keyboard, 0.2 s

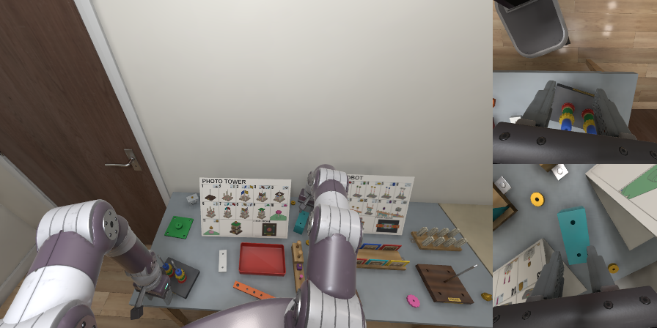R 284 852 575, -1 100 -1, -89 0 46, 35. L -288 805 206, -1 99 -11, -98 1 22, 54. Base. Head -17 43. Camera 1751, 0 69 73, 100 0 0

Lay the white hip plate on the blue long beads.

L> d12 f10 e15
